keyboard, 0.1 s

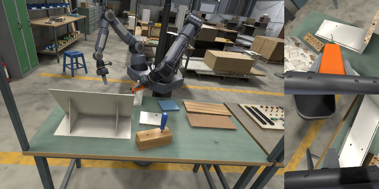R -230 606 1195, 33 91 -26, 60 -41 -69, 0. L 24 470 912, -58 73 35, 75 33 57, 42. Base. Camera 682, 5 49 87, 99 -11 0

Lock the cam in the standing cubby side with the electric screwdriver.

L> a5 f1 w19 i4 j4 x10
